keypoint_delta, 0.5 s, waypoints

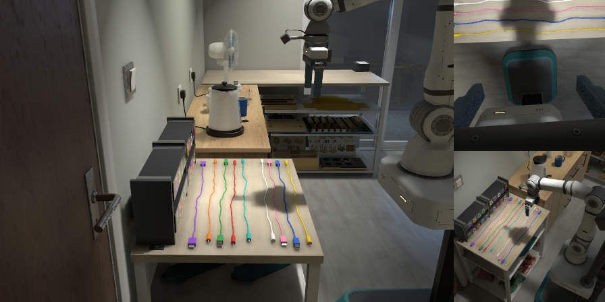R 251 258 1186, 0 100 0, -2 0 100, 110. Base. Camera 624, 0 36 93, 100 1 0

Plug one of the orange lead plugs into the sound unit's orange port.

R496502500501499500501500500 B563500500
